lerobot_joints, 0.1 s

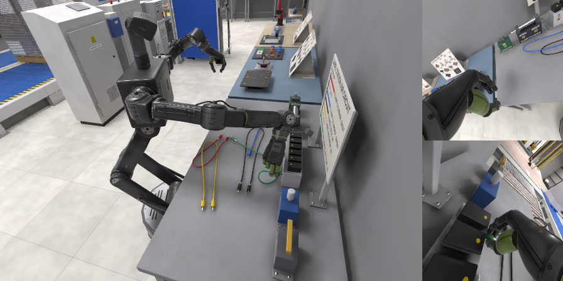R joints 92 25 -115 48 -97 102 -46, 571 -352 57, -5 2 -100, -41 -91 0, 9, tips 15 34 124, 24 59 126, 6 58 125, -10 43 56, -22 42 51. L joints 86 85 -54 138 83 -90 54, 351 309 254, 0 -1 -100, -100 -6 0, 24, tips 15 -28 124, 24 -66 126, 6 -67 125, -10 -40 66, -22 -39 60. Torso joints 419. Base. Camera 370 -1011 749, -6 79 -61, 100 2 -8
{"right_j1.pos": 91.9, "right_j2.pos": 24.6, "right_j3.pos": -114.9, "right_j4.pos": 47.7, "right_j5.pos": -96.5, "right_j6.pos": 102.0, "right_j7.pos": -45.7, "right_grip.pos": 9, "right_thumb_x.pos": 15.5, "right_thumb_y.pos": 34.1, "right_thumb_z.pos": 124.1, "right_index_x.pos": 23.6, "right_index_y.pos": 58.6, "right_index_z.pos": 125.8, "right_middle_x.pos": 5.8, "right_middle_y.pos": 57.8, "right_middle_z.pos": 125.2, "right_ring_x.pos": -9.9, "right_ring_y.pos": 43.1, "right_ring_z.pos": 55.9, "right_little_x.pos": -21.8, "right_little_y.pos": 41.5, "right_little_z.pos": 51.1, "left_j1.pos": 86.0, "left_j2.pos": 85.4, "left_j3.pos": -54.0, "left_j4.pos": 137.9, "left_j5.pos": 83.2, "left_j6.pos": -90.3, "left_j7.pos": 54.5, "left_grip.pos": 25, "left_thumb_x.pos": 15.0, "left_thumb_y.pos": -27.6, "left_thumb_z.pos": 124.3, "left_index_x.pos": 23.6, "left_index_y.pos": -66.5, "left_index_z.pos": 125.6, "left_middle_x.pos": 5.8, "left_middle_y.pos": -66.7, "left_middle_z.pos": 125.2, "left_ring_x.pos": -9.7, "left_ring_y.pos": -40.1, "left_ring_z.pos": 66.3, "left_little_x.pos": -21.5, "left_little_y.pos": -39.1, "left_little_z.pos": 59.7, "t1.pos": 419.3, "forward.pos": 0.0, "left.pos": 0.0, "turn_left.pos": 0.0}

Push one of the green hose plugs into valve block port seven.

{"right_j1.pos": 91.7, "right_j2.pos": 24.0, "right_j3.pos": -114.9, "right_j4.pos": 46.4, "right_j5.pos": -96.7, "right_j6.pos": 101.6, "right_j7.pos": -46.3, "right_grip.pos": 0, "right_thumb_x.pos": 19.0, "right_thumb_y.pos": 56.3, "right_thumb_z.pos": 115.9, "right_index_x.pos": 21.1, "right_index_y.pos": 45.1, "right_index_z.pos": 120.6, "right_middle_x.pos": 5.5, "right_middle_y.pos": 47.3, "right_middle_z.pos": 120.2, "right_ring_x.pos": -10.1, "right_ring_y.pos": 43.4, "right_ring_z.pos": 55.7, "right_little_x.pos": -21.4, "right_little_y.pos": 41.5, "right_little_z.pos": 51.2, "left_j1.pos": 85.9, "left_j2.pos": 85.2, "left_j3.pos": -54.1, "left_j4.pos": 137.7, "left_j5.pos": 83.0, "left_j6.pos": -90.3, "left_j7.pos": 54.4, "left_grip.pos": 25, "left_thumb_x.pos": 15.1, "left_thumb_y.pos": -27.3, "left_thumb_z.pos": 124.4, "left_index_x.pos": 22.9, "left_index_y.pos": -66.2, "left_index_z.pos": 125.3, "left_middle_x.pos": 5.8, "left_middle_y.pos": -66.8, "left_middle_z.pos": 125.3, "left_ring_x.pos": -9.7, "left_ring_y.pos": -40.1, "left_ring_z.pos": 66.4, "left_little_x.pos": -20.5, "left_little_y.pos": -39.1, "left_little_z.pos": 59.7, "t1.pos": 419.3, "forward.pos": 0.1, "left.pos": 0.0, "turn_left.pos": 0.0}
